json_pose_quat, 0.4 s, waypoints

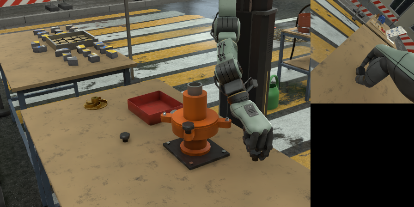R 593 434 837, -1 0 -100, 36 93 -1, 20, tips 20 29 148, 20 82 150, 8 54 76, -14 51 67. Base. Camera 1483 853 1440, -66 -62 -41, -67 74 -5
{"arm": {"position": [0.593, 0.434, 0.837], "rotation": [0.006, -0.183, -0.983, 0.003], "gripper": 0.020, "thumb": [0.020, 0.029, 0.148], "index": [0.020, 0.082, 0.150], "middle": [0.008, 0.054, 0.076], "ring": [-0.014, 0.051, 0.067]}, "base": [0.000, 0.000, 0.000]}

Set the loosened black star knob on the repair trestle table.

{"arm": {"position": [0.593, 0.434, 0.812], "rotation": [-0.003, -0.215, -0.977, 0.000], "gripper": 0.005, "thumb": [0.022, 0.048, 0.143], "index": [0.023, 0.064, 0.145], "middle": [0.008, 0.054, 0.075], "ring": [-0.014, 0.052, 0.067]}}
